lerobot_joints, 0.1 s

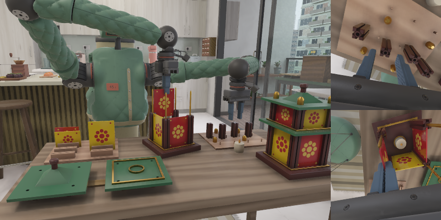R joints 123 14 -104 110 -61 76 -16, 581 149 982, 1 0 -100, 97 24 0, 2. L joints 123 78 -119 122 97 -89 -129, 606 459 862, 0 0 -100, 15 -99 0, 39. Torso joints 460. Camera 1490 -108 1115, -94 26 -22, 27 96 1
{"right_j1.pos": 123.1, "right_j2.pos": 14.4, "right_j3.pos": -103.7, "right_j4.pos": 110.0, "right_j5.pos": -61.5, "right_j6.pos": 75.8, "right_j7.pos": -15.7, "right_grip.pos": 2, "left_j1.pos": 122.5, "left_j2.pos": 77.7, "left_j3.pos": -118.9, "left_j4.pos": 121.8, "left_j5.pos": 96.6, "left_j6.pos": -88.8, "left_j7.pos": -128.7, "left_grip.pos": 35, "t1.pos": 460.1}

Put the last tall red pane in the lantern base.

{"right_j1.pos": 121.7, "right_j2.pos": 13.8, "right_j3.pos": -106.0, "right_j4.pos": 111.3, "right_j5.pos": -63.7, "right_j6.pos": 72.8, "right_j7.pos": -14.8, "right_grip.pos": 0, "left_j1.pos": 122.5, "left_j2.pos": 77.7, "left_j3.pos": -118.9, "left_j4.pos": 121.8, "left_j5.pos": 96.6, "left_j6.pos": -88.8, "left_j7.pos": -128.8, "left_grip.pos": 35, "t1.pos": 459.9}
